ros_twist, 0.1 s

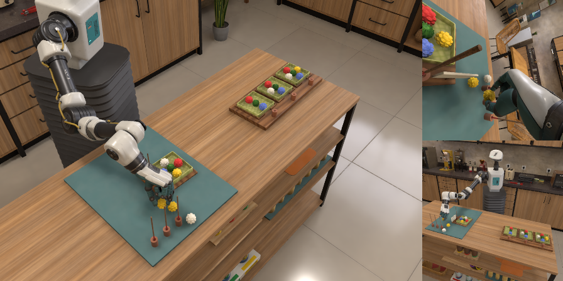R 630 -552 86, 17 -39 -91, 92 40 0, 12, tips 15 27 124, 15 66 125, 7 43 67, -10 40 60, -21 39 54. Base. Camera 1028 -1195 1095, -24 66 -71, 94 34 0

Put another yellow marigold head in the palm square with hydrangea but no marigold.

twist: {linear: {x: 0.000, y: 0.128, z: 0.128}, angular: {x: 0.01, y: 0.00, z: -0.72}}
gripper: {position: 0.000}
thumb: {thumb_x: 0.000, thumb_y: 0.000, thumb_z: 0.000}
index: {index_x: 0.000, index_y: 0.000, index_z: 0.000}
middle: {middle_x: 0.000, middle_y: 0.000, middle_z: -0.010}
ring: {ring_x: 0.000, ring_y: 0.000, ring_z: 0.000}
little: {little_x: 0.000, little_y: 0.000, little_z: 0.000}
cmd_vel: {linear: {x: 0.000, y: 0.000}, angular: {z: 0.00}}
